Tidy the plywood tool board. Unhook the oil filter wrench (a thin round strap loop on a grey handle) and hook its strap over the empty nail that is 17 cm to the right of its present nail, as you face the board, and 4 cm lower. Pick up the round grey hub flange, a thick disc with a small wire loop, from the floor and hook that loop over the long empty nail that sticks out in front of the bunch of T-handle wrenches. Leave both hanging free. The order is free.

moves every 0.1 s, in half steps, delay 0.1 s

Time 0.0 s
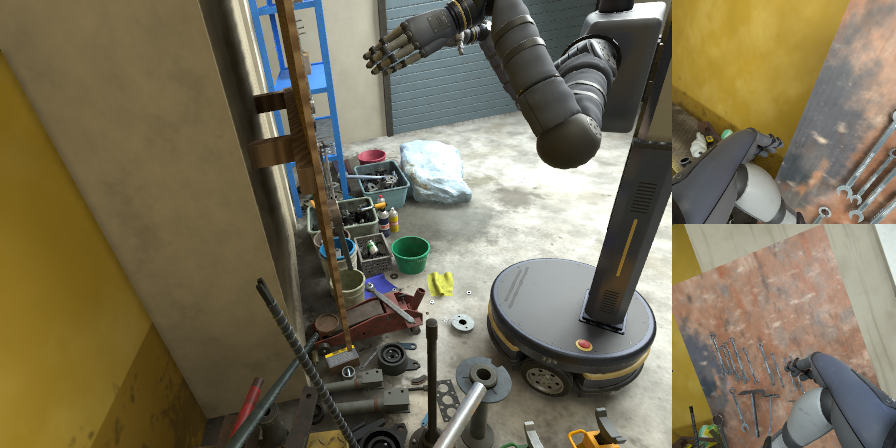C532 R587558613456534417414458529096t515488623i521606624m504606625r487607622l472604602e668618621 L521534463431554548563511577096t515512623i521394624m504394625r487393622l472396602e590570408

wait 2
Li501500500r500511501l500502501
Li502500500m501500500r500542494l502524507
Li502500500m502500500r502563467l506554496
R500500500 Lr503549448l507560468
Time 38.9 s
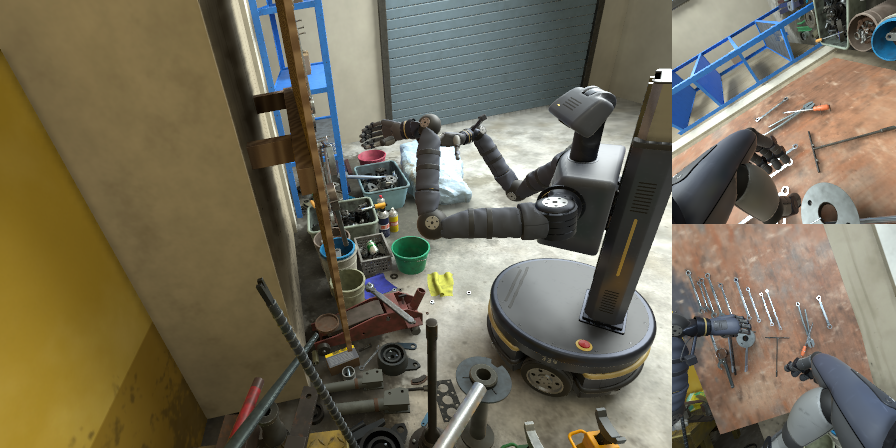C532 R587656614456534417414458529096t515488623i521606624m504606625r487607622l472604602e668716622 L508619562403519485514490401040t514480624i521426626m504426626r487425622l473423609e551664496

hold
hold
hold
L500500500
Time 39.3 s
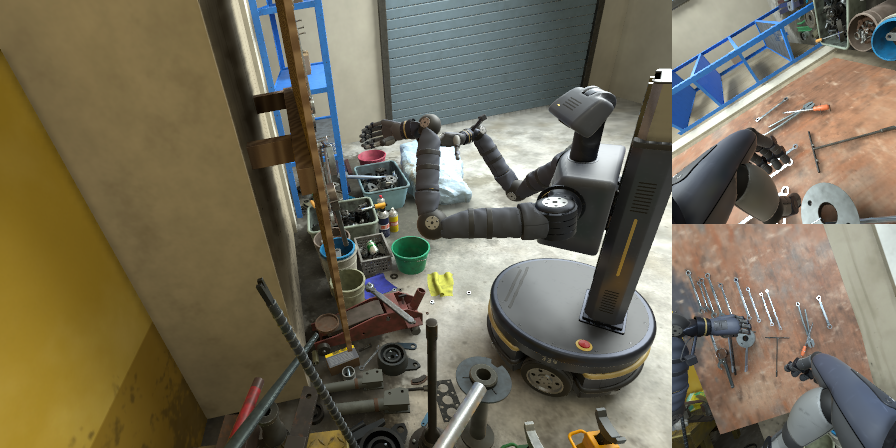C532 R587656614456534417414458529096t515488623i521606624m504606625r487607622l472604602e668716622 L508619562403519485514490401040t514480624i521426626m504426626r487425622l473423609e551664496

hold
hold
hold
hold
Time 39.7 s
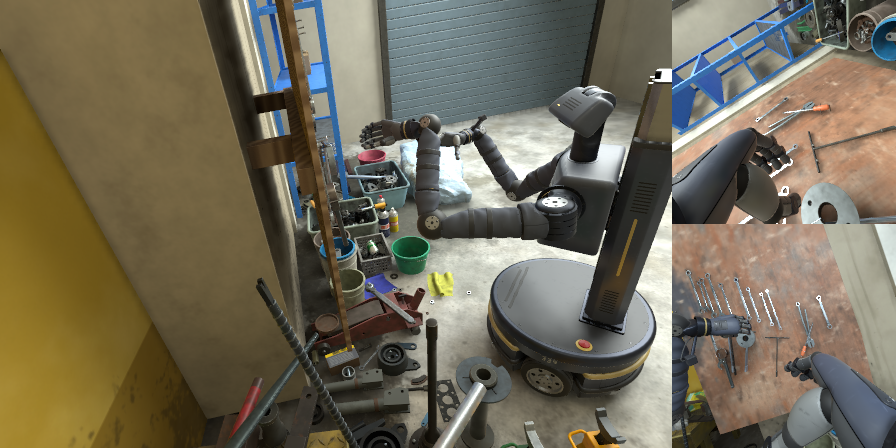C532 R587656614456534417414458529096t515488623i521606624m504606625r487607622l472604602e668716622 L508619562403519485514490401040t514480624i521426626m504426626r487425622l473423609e551664496

done
